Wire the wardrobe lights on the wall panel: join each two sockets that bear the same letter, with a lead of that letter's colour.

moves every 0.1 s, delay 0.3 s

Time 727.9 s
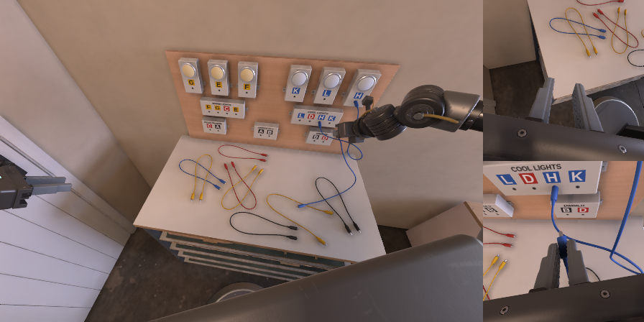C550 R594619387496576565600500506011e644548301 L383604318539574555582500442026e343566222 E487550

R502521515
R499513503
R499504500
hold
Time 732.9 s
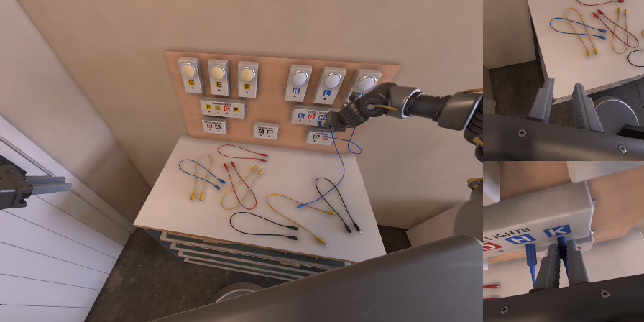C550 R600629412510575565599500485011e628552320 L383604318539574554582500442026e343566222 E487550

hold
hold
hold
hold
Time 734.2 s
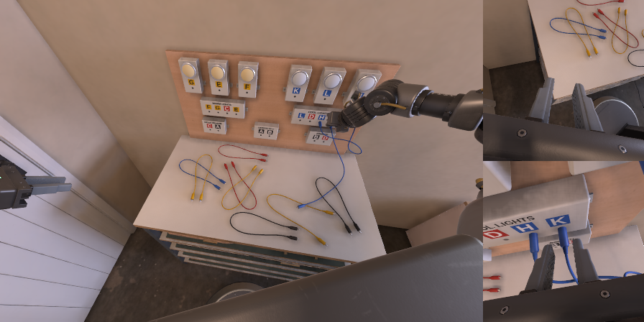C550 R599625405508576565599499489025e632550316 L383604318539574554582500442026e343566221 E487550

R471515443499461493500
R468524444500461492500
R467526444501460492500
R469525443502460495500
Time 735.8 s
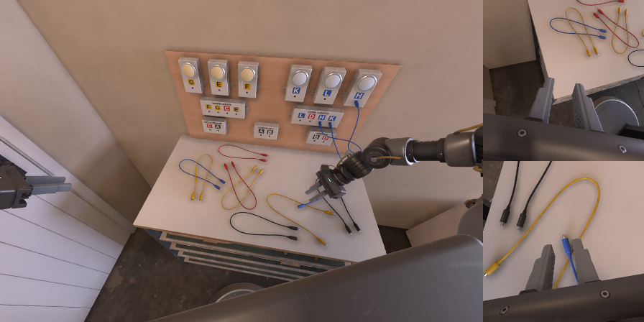C550 R569667341444582486473499596025e633564314 L383604318539575554582500442026e343566221 E487550

hold
hold
hold
hold
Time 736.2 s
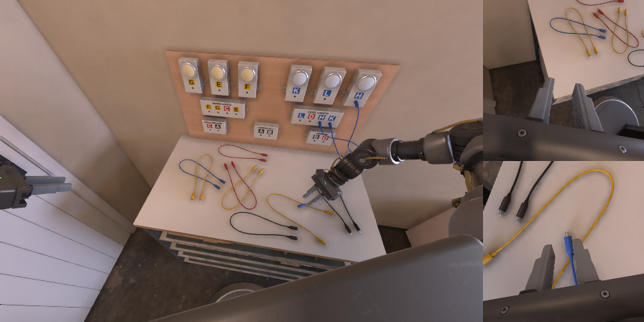C550 R569672341447582480465500594025e629566318 L383604318539574555582500442026e343566222 E487550

R500499501
R501500501
R501500501
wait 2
R496507500
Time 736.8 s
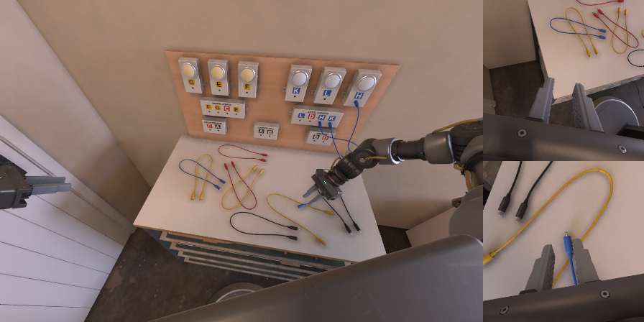C550 R569672341447583481466500594025e629566318 L383604318539574555582500442026e343566222 E487550

R492515499500501500500
R491523499
R494526499
R498522500
R500515500
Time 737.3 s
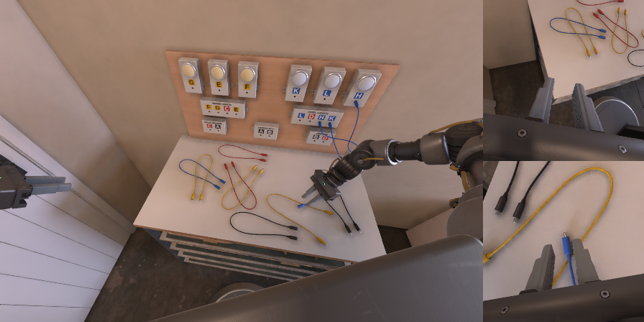C550 R567675341447582481466500594025e626570319 L383604318539574555582500442026e343566222 E487550

R500506500
R500502500500500501475
hold
R500500500
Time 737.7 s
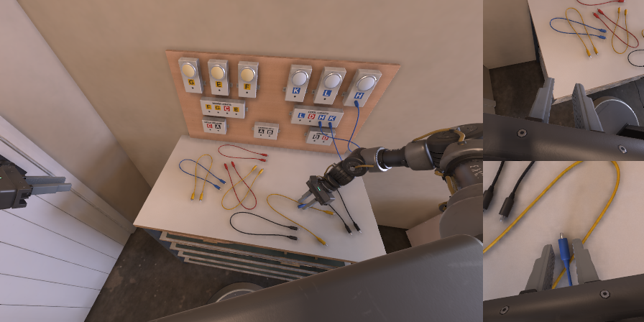C550 R566683341447582481467500594025e624574320 L383604318539574554582500442026e343566222 E487550

hold
hold
hold
R500494500
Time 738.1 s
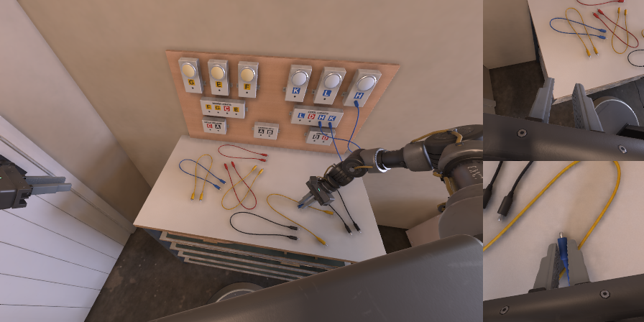C550 R566683341446582481467500594012e624574320 L383604318539574555582500442026e343566222 E487550

R500487500
R500478500
R500473500
R500475499
R500482499
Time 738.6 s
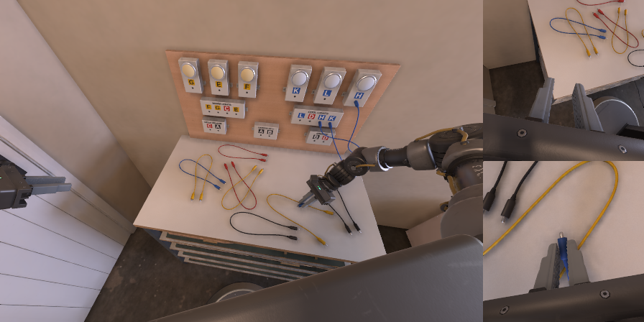C550 R566679341446582481467500594012e626571319 L383604318539574554582500442026e343566222 E487550

hold
R500497501
hold
hold
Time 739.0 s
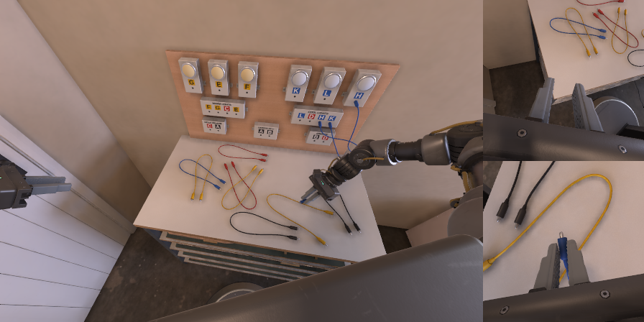C550 R566672341446582481467500594012e629567318 L383604318539574555582500442026e343566222 E487550

hold
R496494498500507498500
R491486497501515497500
R485472498501525495500
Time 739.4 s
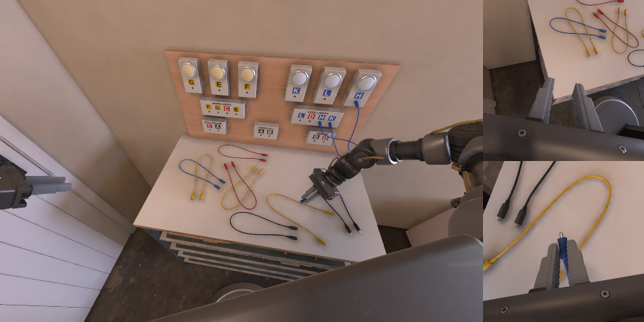C550 R566671341446582481467500594012e629567318 L383604318539574554582500442026e343566222 E487550

R482461501501533495500
R481450509500537496500
R483444518500536498500e511478490
R485442525499533499500
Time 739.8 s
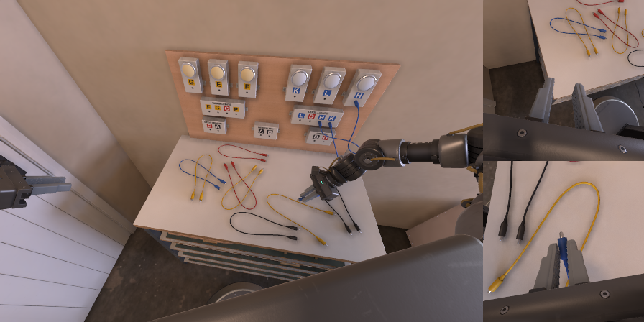C550 R562664340447585494490500599012e633565313 L383604318539574554582500442026e343566222 E487550

R487443528499532499500
R489444529499531500500
R489444530500530500500
R490444531500530500500e481470521
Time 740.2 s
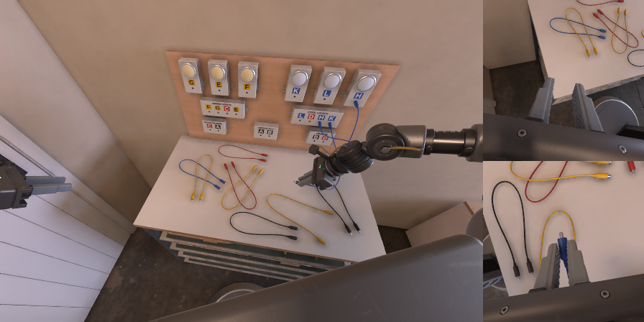C550 R556643348453587518536500593012e638557309 L383604318539574555582500442026e343566222 E487550

R490446533500530500500e475465525
R490448538501531501500e469464527
R491452542501531501500e464463527
R493459548502531501500
